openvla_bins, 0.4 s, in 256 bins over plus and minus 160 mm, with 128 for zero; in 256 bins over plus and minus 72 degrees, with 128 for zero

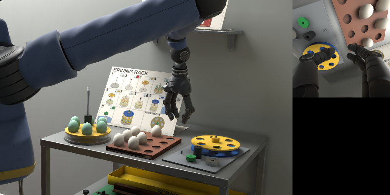R 132 77 1765, 1 93 38, -61 -29 73, 36, tips 0 -30 176, 15 28 178, -15 29 178. Base. Camera 1358, 4 -98 -20

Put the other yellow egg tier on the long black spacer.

203 145 132 115 137 136 60 128 128 128 128 128 128 128 128 128 128 128 128
